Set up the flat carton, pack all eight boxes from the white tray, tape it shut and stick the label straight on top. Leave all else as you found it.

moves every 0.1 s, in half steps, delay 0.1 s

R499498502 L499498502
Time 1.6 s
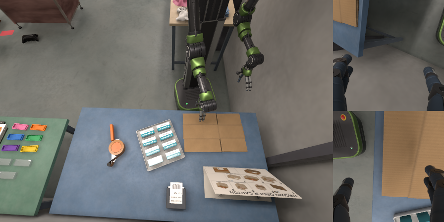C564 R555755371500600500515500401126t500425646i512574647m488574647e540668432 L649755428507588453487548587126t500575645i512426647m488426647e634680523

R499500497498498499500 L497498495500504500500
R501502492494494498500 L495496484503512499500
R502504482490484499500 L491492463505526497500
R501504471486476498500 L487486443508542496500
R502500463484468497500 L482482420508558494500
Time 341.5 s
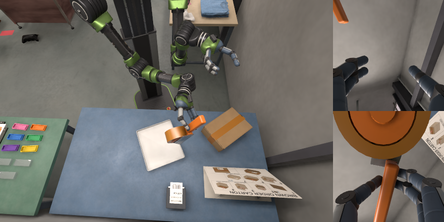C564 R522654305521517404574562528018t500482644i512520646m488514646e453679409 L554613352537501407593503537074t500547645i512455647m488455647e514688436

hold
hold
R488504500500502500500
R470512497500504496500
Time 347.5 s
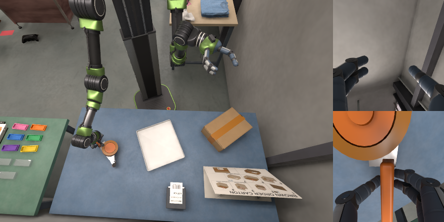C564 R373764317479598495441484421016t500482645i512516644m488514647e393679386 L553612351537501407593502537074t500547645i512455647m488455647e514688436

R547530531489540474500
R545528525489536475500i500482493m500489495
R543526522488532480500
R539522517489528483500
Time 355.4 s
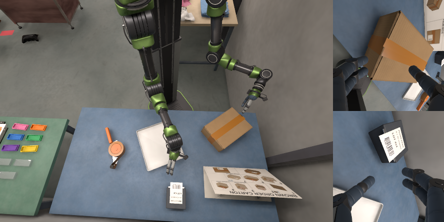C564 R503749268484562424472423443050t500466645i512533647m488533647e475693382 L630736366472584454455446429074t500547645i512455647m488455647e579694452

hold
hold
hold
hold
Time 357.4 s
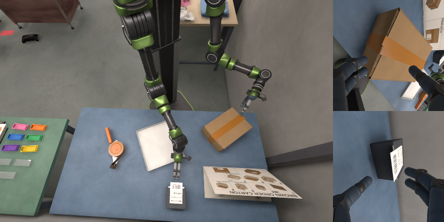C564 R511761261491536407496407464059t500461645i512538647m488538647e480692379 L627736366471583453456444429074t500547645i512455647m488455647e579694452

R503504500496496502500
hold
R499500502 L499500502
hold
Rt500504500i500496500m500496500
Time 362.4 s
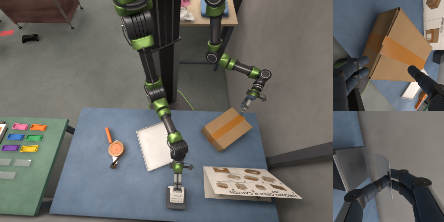C564 R510731245496535406499406465000t500496643i512507646m488507646e480689372 L627736366470583453456444429061t500540645i512461647m488461647e579694452

R563488565514464512500 Lt500488500i500512500m500512500
R581486586519452514500 L499498502t500488500i500513500m500512500
R594482599521444515500 Lt500488500i500513500m500513500
R602480609521440515500 Lt500488500i500513500m500513500
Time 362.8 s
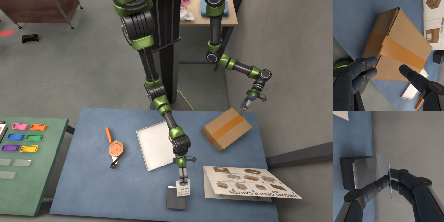C564 R522729257514543411514410459000t500496643i512507646m488507646e480692379 L627736366470583453456444429033t500525645i512475647m488475647e579694452

R605480611520436517500t500514493m500482491 Lt500491500i500509499
R605482611518434516500 Lt500494498i500506498m500505498
R606480610517432514500 Lt500497500i500504500m500504500
R606482610516432512500 Lt500495498i500505498m500505498
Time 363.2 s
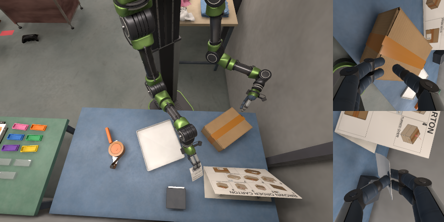C564 R540726276540555427539418459000t500496643i512507646m488506646e480693383 L627736366470583453456444429011t500514645i512486646m488486646e579694452

R607482608513430509500 Lt500488495i500510496m500510496
R606482610512428508500 Lt500499500i500501500m500501500
R605482611512426508500 Lt500496498i500504499m500503499
R603482613512424508500 Lt500505504i500497503m500497503
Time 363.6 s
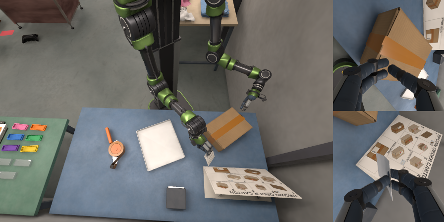C564 R559724296562563453558423473000t500495643i512507646m488506646e484693384 L627736366470583453456444429000t500508643i512492645m488492645e579694452

R602484614510422506500 Lt500499500i500501500m500501500
R598486616509422505500 Lt500504503i500497502m500498502
R594488621509422505500 Lt500502501
R590488622509420505500 Li500498501m500498501
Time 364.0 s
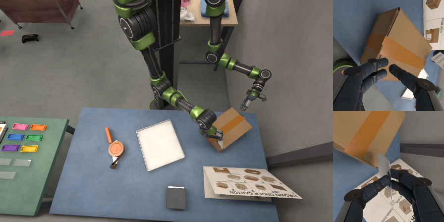C564 R577721317572568489568427499000t500495643i512507646m488506646e491691382 L627736366470583453456444429003t500510645i512491646m488490646e579694452

R587488623509420505500
R578488615507426504500
R568488601506436502500
R550490577504450501500
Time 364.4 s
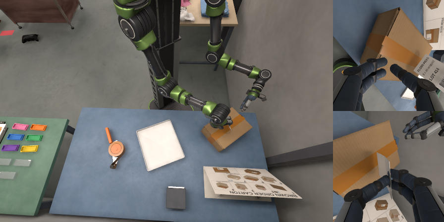C564 R592720338567570525565428527000t500495643i512507646m488506646e500687381 L627736366470583453456444429005t500512645i512489647m488489647e579694452

R532492554503466500500
R515496529503482500500
hold
hold
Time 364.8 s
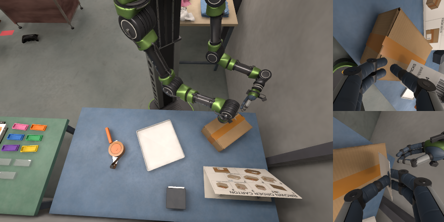C564 R598719348560570539559428538000t500495643i512507646m488506646e504685380 L627736366470583453456444429005t500512645i512489647m488489647e579694452

hold
hold
hold
R497504500t500513494i500483492m500482490
R496510502
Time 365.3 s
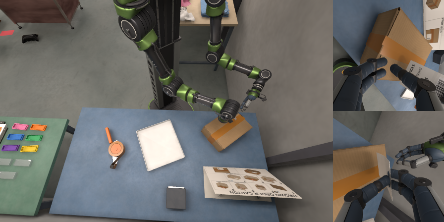C564 R598719348560570539559428537000t500495643i512507646m488506646e504685380 L627736366470583453456444429005t500512645i512489647m488489647e579694452

R494522500500498500500
R494530500
R494538498
R494540498
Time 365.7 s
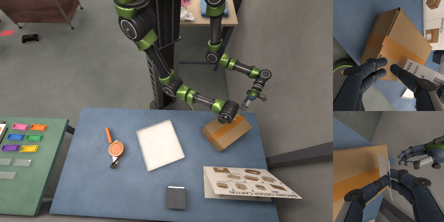C564 R598723348560570540558428538000t500495643i512507646m488506646e504685381 L627736366470583453456444429005t500512645i512489647m488489647e579694452

R494538498498500499500 L494500500
R491534498 L490500496
R487532494 L481504491
R481532491 L473506485
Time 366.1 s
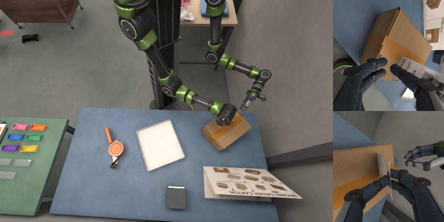C564 R597730347560569540558428538000t500494644i512507646m488506646e502686381 L626737366470583453456444429005t500512645i512489647m488489647e578694452

R476532488t500515492i500484491 L463510479
R475536486 L454512474
R475538486 L448512471497500500500
R476538488t500515493 L447514470
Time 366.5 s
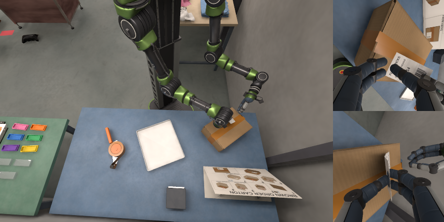C564 R593736345560569540558428538000t500494644i512506646m488506645e500687381 L620739362470583453456444429005t500512645i512489647m488489647e575695452

R479534490 L447514470
R484530494 L448516468
R490520496 L450518470
R493514496 L453518472
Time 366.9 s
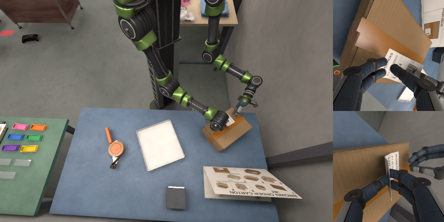C564 R590742343560569540558428538000t500494644i512506646m488506645e499687381 L612742356470583452456444430005t500512645i512489647m488489647e572696453

R496506499 L461520477
L469522484
L481522491
L490518496
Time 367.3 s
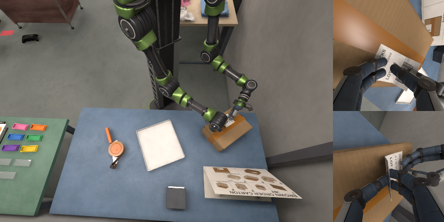C564 R590743343560569539558428538000t500494644i512506646m488506645e499687381 L605746352470583452456444430005t500512645i512489647m488489647e571696453

L496514499
L498510499
hold
L497506500i500497501
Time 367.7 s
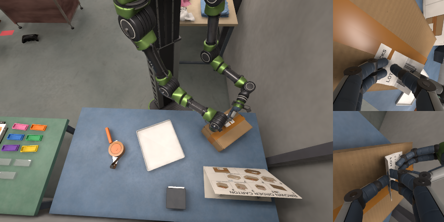C564 R590743343560570539558428538000t500494644i512506646m488506645e499687381 L605747351470582452456443430003t500512645i512491646m488492646e571696453

Lm500496501
Li500496501
Li500495502m500495502
Li500494502m500494503
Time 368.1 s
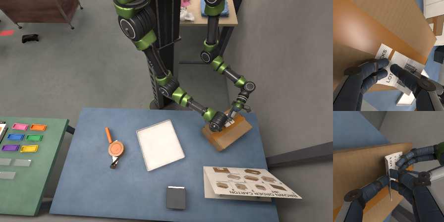C564 R590743343560570539558428538000t500494644i512506646m488506645e499687381 L605748351470583452456444430003t500512645i512492645m488492645e571696453

hold
Li500493503m500493503
Lm500493503
Li500493503m500492503
L499506502i500493503m500492503
Li500492503
Lm500492503
Lm500491503
Rt500508496i500492496m500491495 Li500491503m500491504
Rt500500499i500499500m500499500 Lm500490504
Rt500498500i500501500m500501500
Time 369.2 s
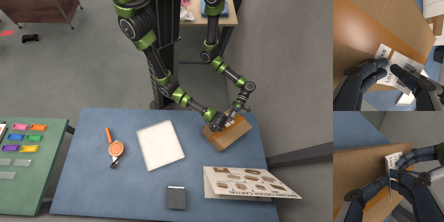C564 R590743343560569539558428538000t500494644i512507646m488506645e499687381 L605747351470582452456443430004t500512645i512491646m488491646e571696453

Rt500497500i500503500m500503500 Li500491503
Rt500496500i500504500m500504500 Li500490503m500489503
Rt500492501i500508500m500508500
Rt500490501 Li500490504m500489504
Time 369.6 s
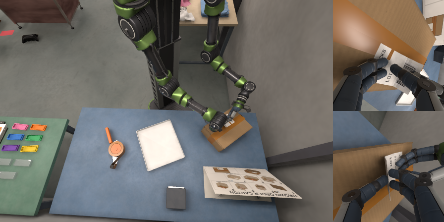C564 R590743343560569539558428538002t500490644i512510646m488509646e499687381 L605747351470582452456443430004t500512645i512490646m488491646e571696452

R500500500t500490502i500506501m500506501 Lm500489504
Rt500492502 Lm500489504
Rt500495501 Li500490503
R498498499i500501500 Lm500489503
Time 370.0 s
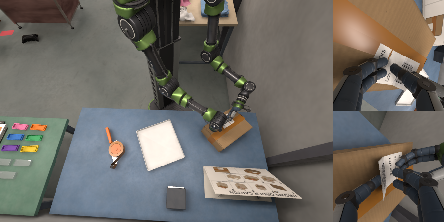C564 R590743343560569539558428538020t500479646i512516647m488516646e499687381 L605747351470582452456443430005t500512645i512490647m488490647e571696452

R495498496t500499500m500501500 Lm500488503
R488498492t500501500
R478496486t500502500 Li500489503
R466494478t500503499
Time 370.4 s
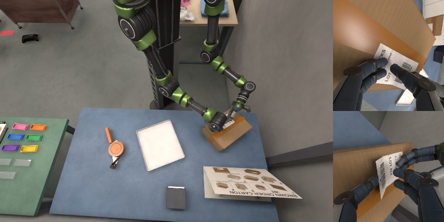C564 R589744342560569540558428538022t500477646i512517647m488517647e498688381 L605747351470582452457443430004t500512645i512490646m488490646e571696453

R454490471t500503499 Lm500487504
R449486464499500502500t500503499
R450482454496500505500t500504499 Li500488504
R462482443494500510500t500504498 Lm500486504
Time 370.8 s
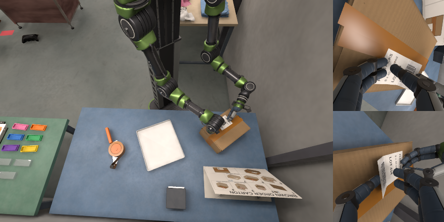C564 R583743338560569540558428538020t500479646i512517647m488517647e495688380 L605747351470582452457443430005t500512645i512490646m488490646e571696453

R485486432487500518500
R513498427483500525500t500501500 Li500489503
R536504425481500531500t500499501
R545512433481500531500
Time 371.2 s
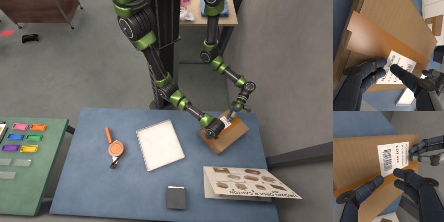C564 R581741326552578534565438543017t500483645i512517647m488517647e503683372 L605747351471582452456443430006t500512645i512488647m488489647e571696452

R539516446483500525500
R527520465487500518500 Li500490503m500488504
R514520481
R507518492
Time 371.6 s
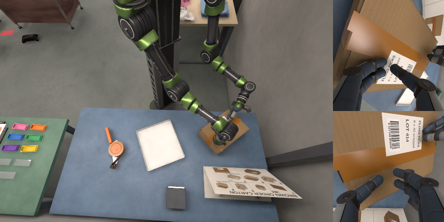C564 R587745316540587527573451548018t500482646i512517647m488517647e513673365 L605747351470582452456443430006t500512645i512489647m488489647e571696453

R501514498
R499510502
R499508502499500502500
Rt500497501
